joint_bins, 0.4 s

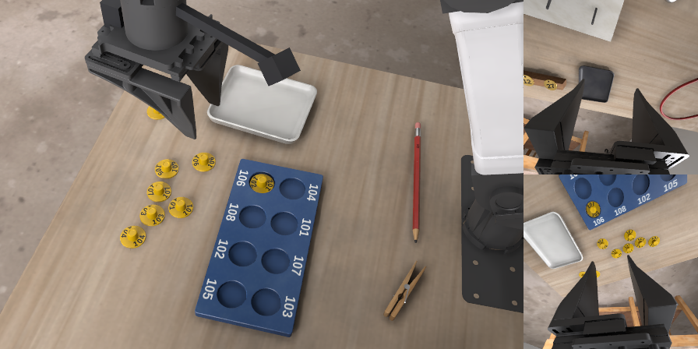R joints -2 23 77 80 88 12, 393 -298 118, 0 3 -100, 25 97 3, 49. L joints 0 25 72 82 89 0, 399 296 127, 0 -1 -100, 0 100 -1, 75. Camera 278 108 596, 7 -58 -81, -98 -18 4

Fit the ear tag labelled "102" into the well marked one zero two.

115 108 170 107 128 210 104 128 128 128 128 128 128 255
